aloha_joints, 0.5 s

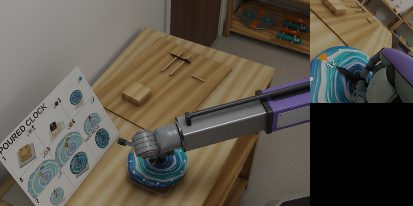R joints -30 83 225 -29 -108 129, 652 234 80, 0 -1 -100, -20 -98 1, 0, tips 17 36 104, 19 58 104, 7 33 76, -8 30 69, -17 31 61. Torso joints 664. Base. Camera 390 1247 1369, 18 -69 -70, -96 -27 1
[-0.519, 1.452, 0.225, -0.506, -1.878, 2.246, 0.00, 0.017, 0.036, 0.104, 0.019, 0.058, 0.104, 0.007, 0.033, 0.076, -0.008, 0.030, 0.069, -0.017, 0.031, 0.061, 0.664, 0.000, 0.000, 0.000]

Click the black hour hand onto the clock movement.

[-0.520, 1.448, 0.226, -0.505, -1.875, 2.249, 0.00, 0.017, 0.037, 0.102, 0.019, 0.054, 0.102, 0.007, 0.033, 0.077, -0.008, 0.030, 0.068, -0.016, 0.031, 0.062, 0.664, 0.000, 0.000, 0.000]
